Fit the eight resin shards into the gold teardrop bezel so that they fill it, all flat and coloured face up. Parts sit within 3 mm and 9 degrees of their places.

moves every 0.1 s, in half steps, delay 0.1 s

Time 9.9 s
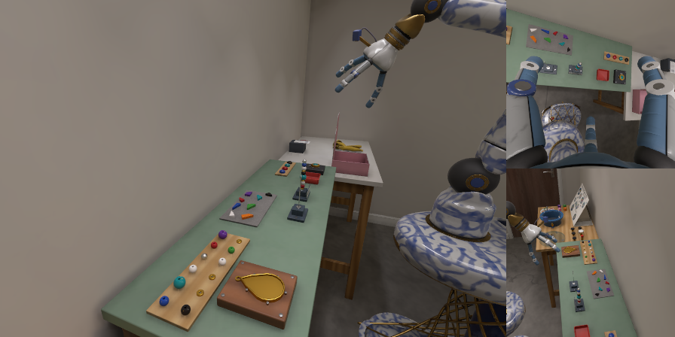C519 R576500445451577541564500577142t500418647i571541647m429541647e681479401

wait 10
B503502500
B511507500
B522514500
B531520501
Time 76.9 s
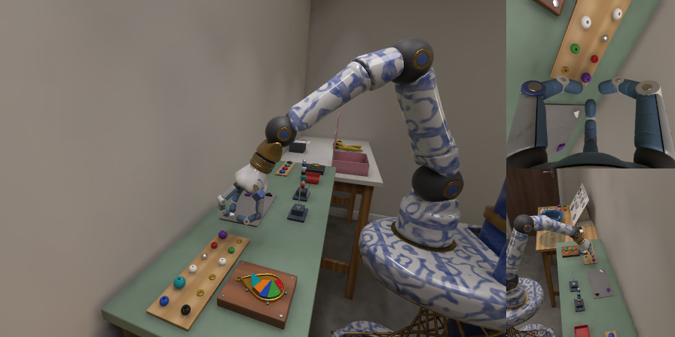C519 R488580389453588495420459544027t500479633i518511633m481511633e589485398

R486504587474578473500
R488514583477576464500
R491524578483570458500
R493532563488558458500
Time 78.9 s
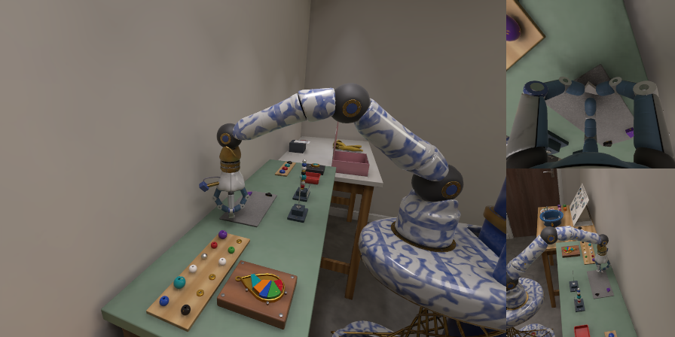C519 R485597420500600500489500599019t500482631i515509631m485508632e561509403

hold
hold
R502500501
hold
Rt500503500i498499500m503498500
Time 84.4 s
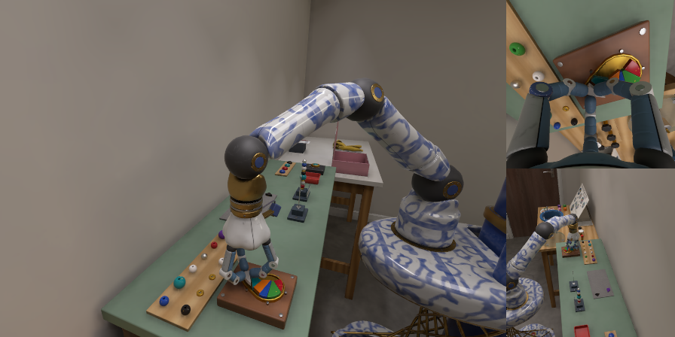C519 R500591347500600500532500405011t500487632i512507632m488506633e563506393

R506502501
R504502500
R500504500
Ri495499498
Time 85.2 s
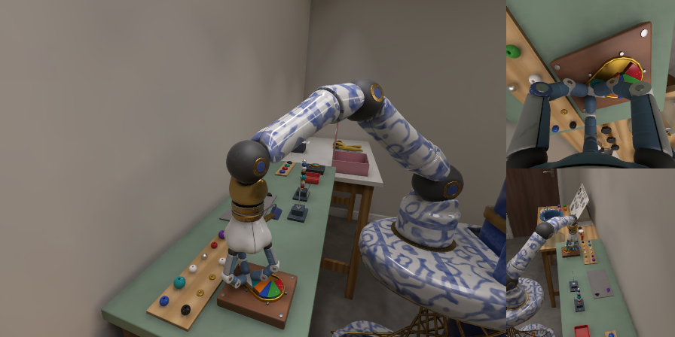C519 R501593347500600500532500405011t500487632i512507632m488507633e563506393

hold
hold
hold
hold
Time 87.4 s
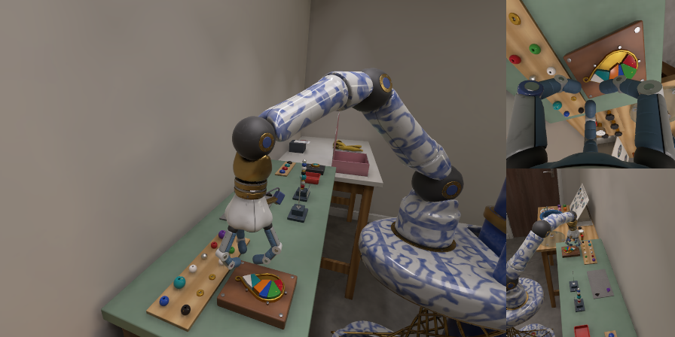C519 R499583351492600497525499403032t500476633i520511632m479511633e569499396

R470488603479550539500
R470494615479556536500
R472496623480560530500
R476498627481560517500
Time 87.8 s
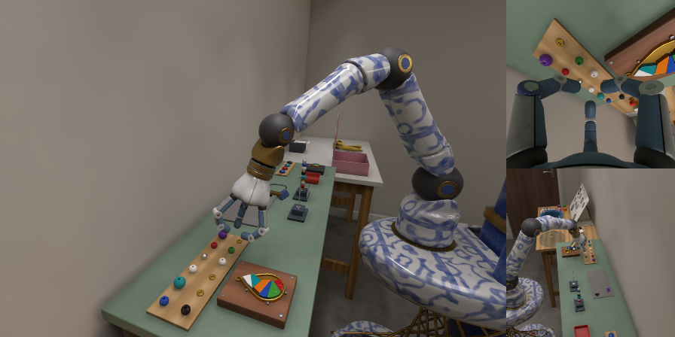C519 R492580372462592491491487401033t500475632i521512632m479512633e584488405

R482500629483558506500
R489500630483558502500
R496498630484560500500
R502498631484560500500
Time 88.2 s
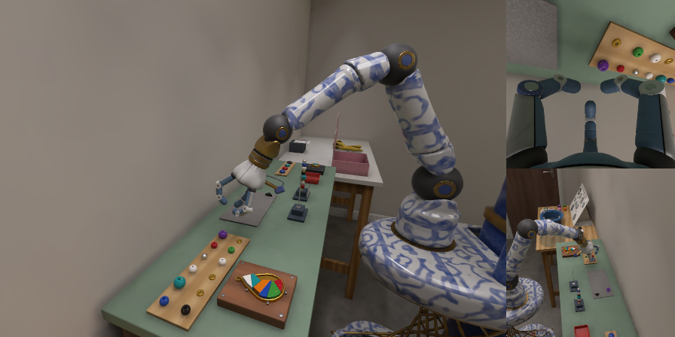C519 R487580401452588499450471418033t500475632i521512632m479512633e588486410

R506500631483560497500
R514502634482560487500
R521504630481560477500
R524514625480558467500
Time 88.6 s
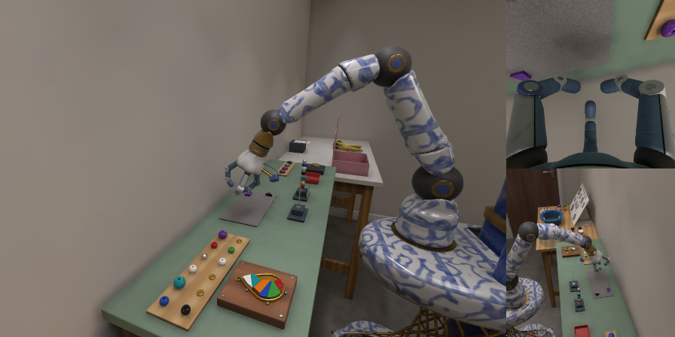C519 R489580430458590508418466454033t500475632i521512632m479512633e587487416

R525524612481554461500
R522532589482544459500
R520536565484532465500
R513540540491520476500
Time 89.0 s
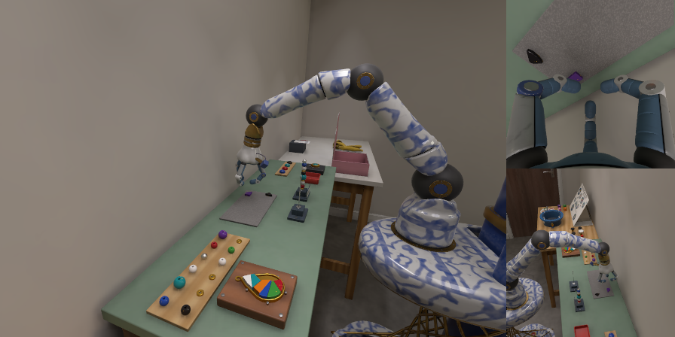C519 R495585455488599504401488495033t500475632i521512632m479512633e576498426

R506540517496510486500
R502526504
hold
hold
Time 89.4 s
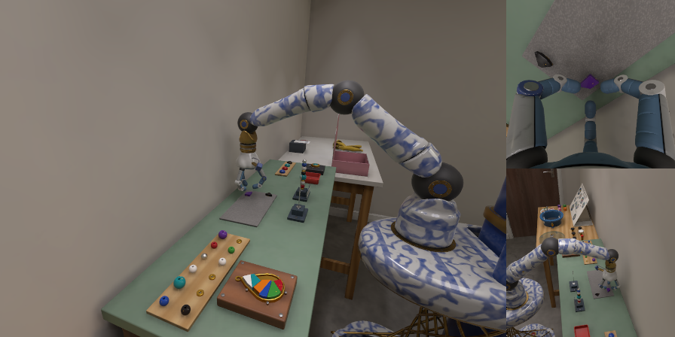C519 R497593460500600500400500506033t500475632i521512632m479512633e569506431

hold
hold
R500506500t500502500m501500500
R498514499t500504499i497498498m504498498
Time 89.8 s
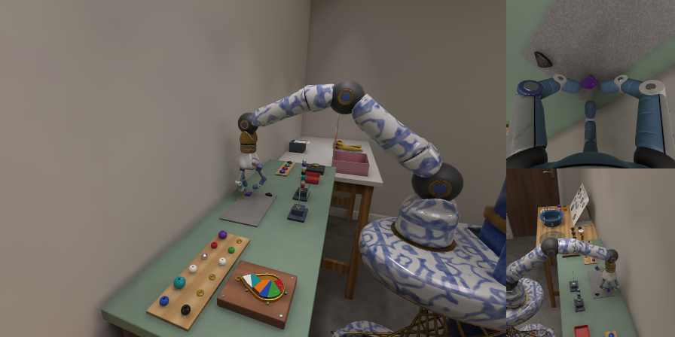C519 R497593460500600500400500506033t500475632i521512632m479512633e569506431

R499520497t500503500i498499500m502499500
R501518498t500501500i499499500m502499500
R500514500t500502499i497499499m503499499
R500512500t500499500i499500500m501500500
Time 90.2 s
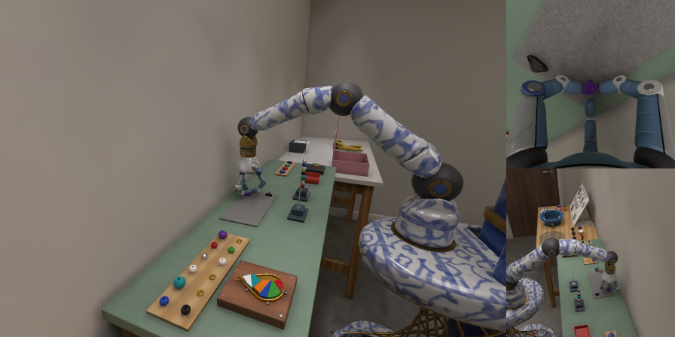C519 R497597460500600500400500506028t500479632i519511632m481511632e568507431

Rt500502499i497498499m503498498
Rt500499501i501500501m499500501
hold
hold
Rt500502501i498499501m502499501
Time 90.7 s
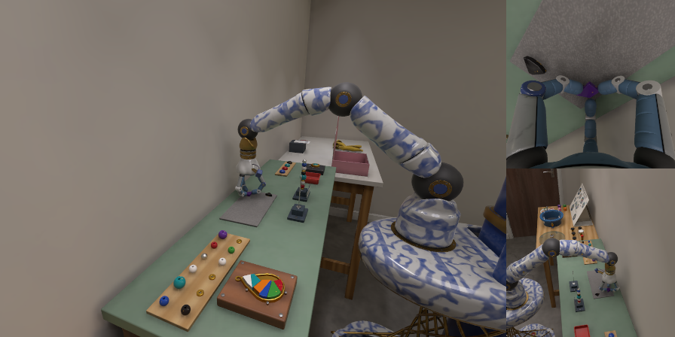C519 R497598460500600500400500506026t500479632i518511632m482510632e568507431

Rt500505500i496498500m504498500
Rt500505500i496498500m504498500
Rt500505500i496498500m505497500
Rt500499500i500500501m501500500
Rt500501498i497498498m503498497
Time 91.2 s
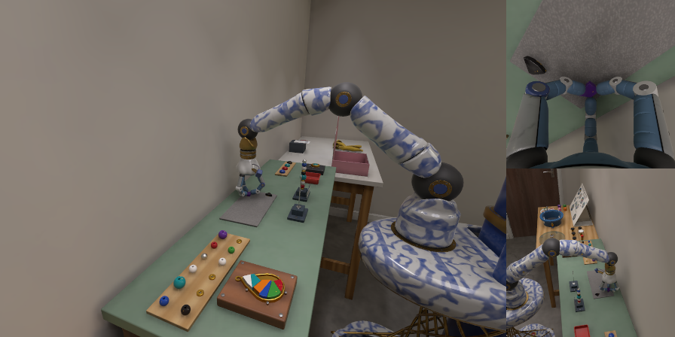C519 R497598460500600500400500506019t500483633i515509633m485509633e568507431

Ri496498497m504497496
Rm504498497
hold
Ri497499498m504499498
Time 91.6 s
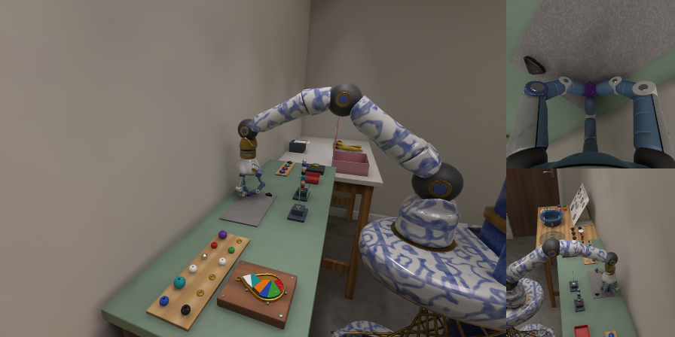C519 R497598460500600500400500506019t500482632i515508633m485508633e568507431

hold
hold
R500492500
R500482500
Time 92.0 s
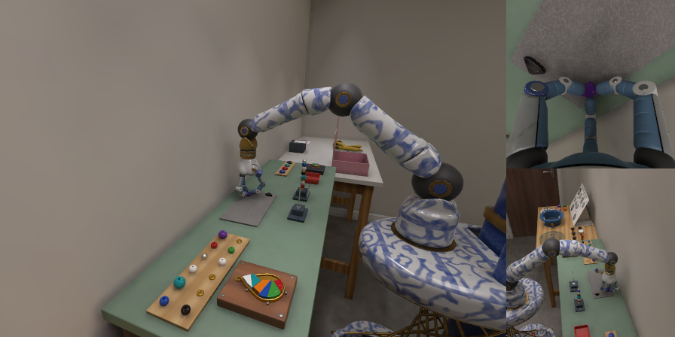C519 R497598460500600500400500506019t500482632i516509633m485508633e568507431

R500466496501498503500
R498452487504492509500
R492452465509482519500
R488460442514472531500
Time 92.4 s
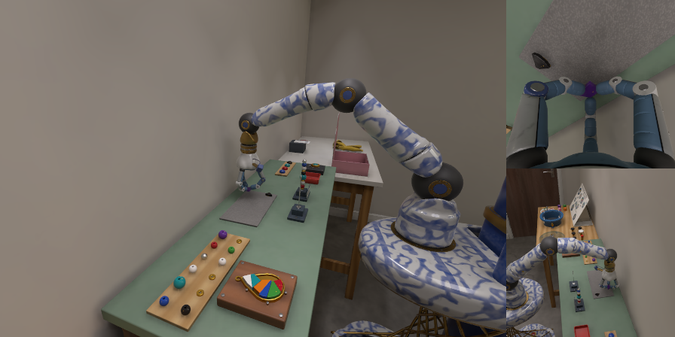C519 R497591459497600502400497503019t500482632i516509633m485508633e571503429

R483468414517458538500
R483476390521446540500
R486488378522440534500t500502499i496498498
R489494368522438527500
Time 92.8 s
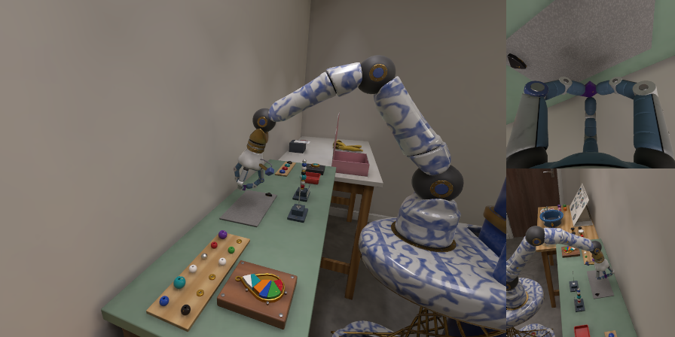C519 R493584441468594509408472471019t500482632i516509633m485508633e584490419

R493498366519436516500
R500500370518438506500m503498498
R507500370518438501500
R513498371517438498500
